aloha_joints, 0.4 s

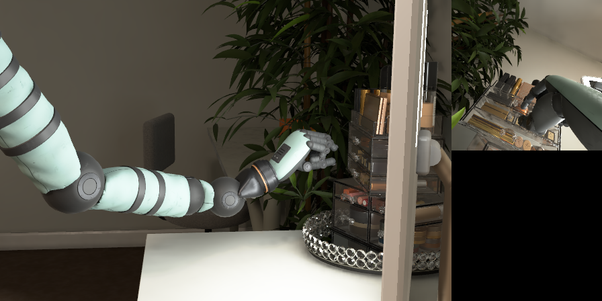R joints -42 29 54 34 30 9, 632 377 937, 95 23 -21, 22 -3 97, 4, tips 15 33 124, 22 60 126, 5 44 74, -11 40 66, -27 37 59. Torso joints 286. Camera 318 -770 1144, 9 98 -17, 100 -9 0
[-0.738, 0.508, 0.948, 0.588, 0.529, 0.161, 0.04, 0.015, 0.033, 0.124, 0.022, 0.060, 0.126, 0.005, 0.044, 0.074, -0.011, 0.040, 0.066, -0.027, 0.037, 0.059, 0.286]

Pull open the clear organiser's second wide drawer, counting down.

[-0.715, 0.631, 0.717, 0.613, 0.621, 0.231, 0.04, 0.015, 0.033, 0.125, 0.022, 0.061, 0.126, 0.005, 0.044, 0.074, -0.011, 0.040, 0.066, -0.027, 0.037, 0.059, 0.286]
